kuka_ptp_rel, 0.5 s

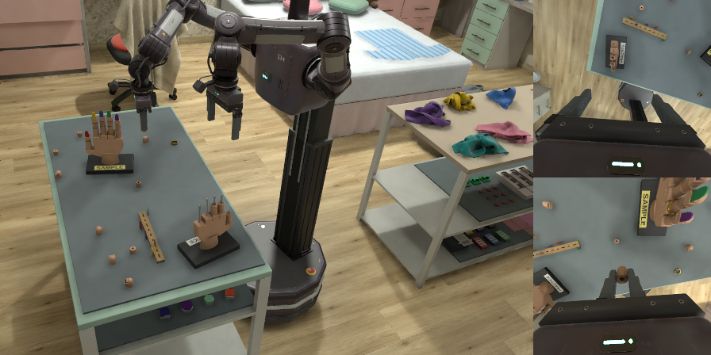R joints 118 14 -124 70 -74 34 -15, 592 -125 1099, 0 0 -100, -37 -93 0, 20. L joints 147 24 -140 81 -84 52 126, 527 244 1266, 0 0 -100, 0 -100 0, 110. Torso joints 798. Base. Camera 1237 1226 1978, -55 -60 -59, -78 62 10

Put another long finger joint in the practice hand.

R: PTP_REL {A1 0.08, A2 0.55, A3 0.02, A4 0.41, A5 0.10, A6 -0.14, A7 -0.09}
R: GRIP(0.0)
L: PTP_REL {A1 0.03, A2 -0.30, A3 0.28, A4 0.09, A5 -0.08, A6 0.04, A7 0.36}
SET_base({forward 9.2, left 117.9, turn_left 15.84})
